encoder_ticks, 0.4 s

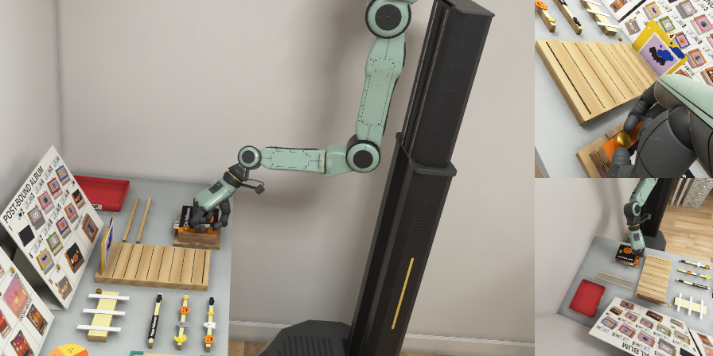R joints 11 -8 90 29 -54 -50, 497 15 53, 3 1 -100, 89 46 3, 14, tips 22 33 129, 24 79 131, 8 53 89, -14 49 80. Torso joints 804. Base. Camera 508 1598 1071, -10 -88 -46, -99 4 12
2177,1961,3072,2379,1435,1474,14,22,33,129,24,79,131,8,53,89,-14,49,80,804,0,0,2048

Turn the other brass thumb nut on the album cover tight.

2226,2062,2968,2487,1217,1121,13,22,33,128,24,79,131,8,52,89,-14,49,80,804,0,0,2048
